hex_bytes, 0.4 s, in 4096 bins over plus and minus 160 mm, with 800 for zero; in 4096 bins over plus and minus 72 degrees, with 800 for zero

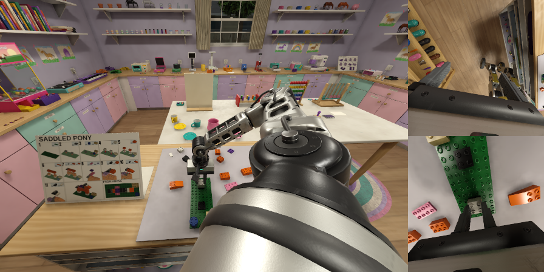R -15 535 389, -1 100 1, -100 -1 -4, 24. L -473 186 -258, 0 100 0, 53 0 85, 110. Base. Head -58 36. Camera 592, 0 58 81, 100 0 0

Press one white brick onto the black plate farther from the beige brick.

8008047C1800800800FEF800800800800800800000800800800800800
